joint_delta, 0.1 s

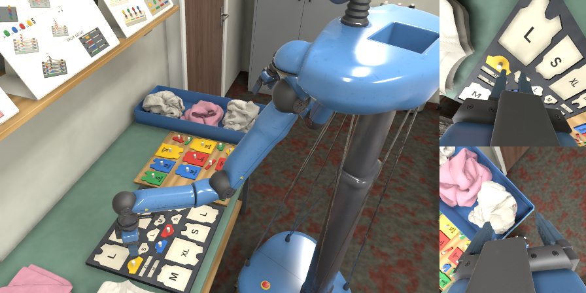R joints 12 10 125 0 -110 0, 517 -308 228, 41 -9 -91, -21 -98 0, 94. L joints 60 28 71 0 -99 -6, 343 666 65, 0 0 -100, 80 -60 0, 28. Torso joints 717. Base. Camera -355 1058 1105, 51 -60 -62, -75 -66 2

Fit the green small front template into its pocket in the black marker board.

L444473545501481556500
